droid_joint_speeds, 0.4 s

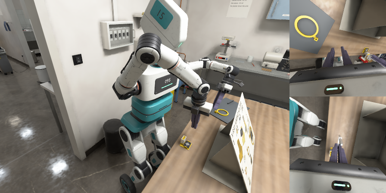R joints 143 6 -132 111 -34 44 -39, 362 7 110, 1 17 -99, 98 19 4, 4. L joints 78 86 -69 119 -65 85 66, 348 295 100, -1 -42 -91, 54 -77 35, 28. Torso joints 348. Base. Camera 612 -618 640, -63 60 -50, 68 74 3

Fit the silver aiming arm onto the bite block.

[0.08, 0.07, -0.03, 0.15, -0.17, 0.20, 2.04, 1.00, -0.03, -0.05, -0.04, 0.12, -0.64, 0.33, -1.10, 0.78, 0.000, 0.000, 0.000, 0.000]
